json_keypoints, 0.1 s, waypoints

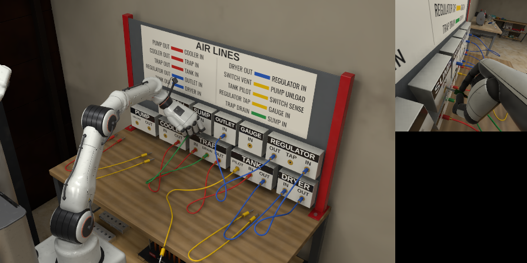R 789 56 211, 44 -3 -90, -8 -100 0, 0, tips 26 49 154, 26 78 156, 9 64 89, -14 61 79, -31 60 72. Base. Camera -509 -989 1251, 66 53 -53, 62 -78 0
{"arm": {"points": [735.7, 59.9, 318.8, 789.8, 66.4, 211.3, 788.2, 46.1, 211.3], "thumb": [26.4, 49.4, 154.0], "index": [26.1, 78.0, 156.4], "middle": [9.1, 64.2, 88.6], "ring": [-14.2, 60.8, 79.4], "little": [-31.4, 59.5, 72.1]}, "base": [0.0, 0.0, 0.000]}

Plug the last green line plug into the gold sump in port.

{"arm": {"points": [728.9, 53.0, 318.4, 782.6, 66.9, 211.5, 784.1, 47.0, 211.5], "thumb": [27.1, 56.7, 150.9], "index": [27.7, 71.1, 152.6], "middle": [9.1, 64.3, 88.7], "ring": [-14.2, 60.4, 79.6], "little": [-30.3, 59.5, 72.5]}, "base": [0.1, 0.1, 0.000]}
